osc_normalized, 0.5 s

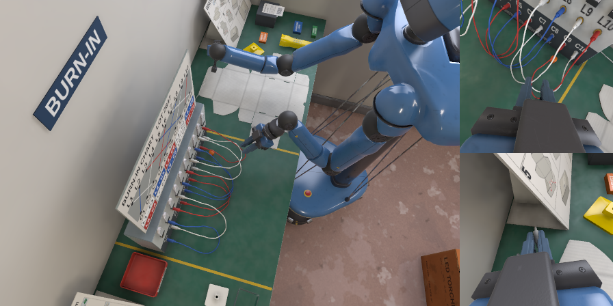R 684 -377 855, 9 -71 -70, -99 -12 -1, 11. L 502 190 899, 66 24 -71, 34 -94 0, 22. Base. Camera 538 772 2066, 2 -43 -90, -100 -9 2

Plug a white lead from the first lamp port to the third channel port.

[-0.522, 0.140, 0.466, -0.118, -0.070, 0.103, 1.00, -0.011, -0.056, -0.002, 0.000, 0.000, 0.000, 0.54, 0.000, 0.000, 0.000]
